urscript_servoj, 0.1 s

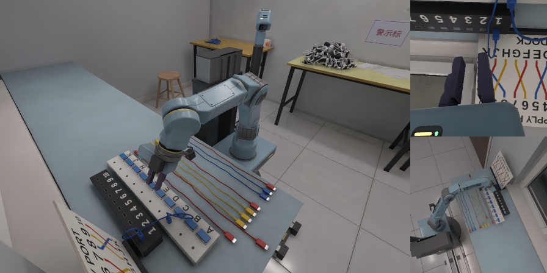R joints 60 33 -34 63 -6 72 -32, 168 -638 151, -5 -46 -89, 97 18 -16, 19. Torso joints 176. Base. Camera 478 -782 555, -55 58 -60, 72 70 2
servoj([1.0470, 0.5727, -0.5884, 1.1017, -0.1090, 1.2596, -0.5510])
rq_move(188)
set_torso([0.176])
set_base([0.000, 0.000, 0.0000])

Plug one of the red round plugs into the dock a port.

servoj([1.0627, 0.5358, -0.5773, 1.1448, -0.1978, 1.3431, -0.7114])
